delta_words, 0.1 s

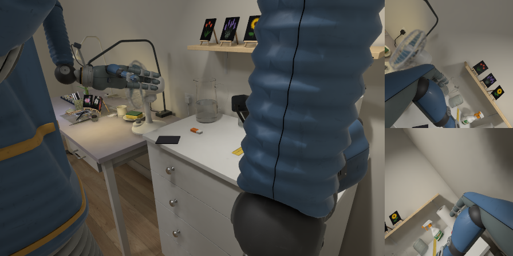R 199 216 461, -4 28 96, 99 -12 8, 87, tips 27 -5 198, 27 147 200, 10 70 120, -19 64 107. L -209 201 1023, 94 15 -31, -29 -18 -94, 154, tips 26 17 196, 37 -167 199, 7 -168 200, -22 -169 194. Camera 463, -2 40 92, 100 5 0

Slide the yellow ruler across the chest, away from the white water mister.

R right 6 down 21 away 52 tipnear 6 cw 5 tipleft 3 close 14t500510500i500488500m500500500r500500500 L away 1 tipaway 0
